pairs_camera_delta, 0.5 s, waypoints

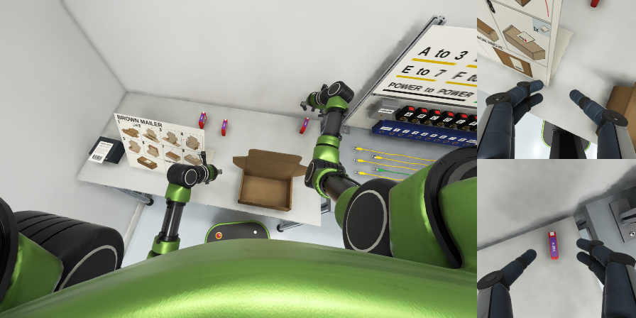R 386 -249 929, 25 12 96, 89 37 -28, 62, tips 0 -40 145, 12 39 147, -12 39 147. L -140 62 805, -14 6 99, 99 -7 15, 40, tips 0 29 145, 12 -28 146, -12 -28 147. Base. Camera 1678, 0 -42 -91

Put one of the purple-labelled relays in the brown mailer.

R: position x=+9 y=+25 z=+50 rotation rx=+0.2 ry=+0.7 rz=+0.7 grip=+1 thumb thumb_x=+0 thumb_y=+0 thumb_z=+0 middle middle_x=+0 middle_y=+0 middle_z=+0 | L: position x=+0 y=+0 z=+0 grip=+1 thumb thumb_x=+0 thumb_y=+0 thumb_z=+0 index index_x=+0 index_y=+0 index_z=+0 middle middle_x=+0 middle_y=-1 middle_z=+0 | base forward=+0 left=+0 turn_left=+0.0
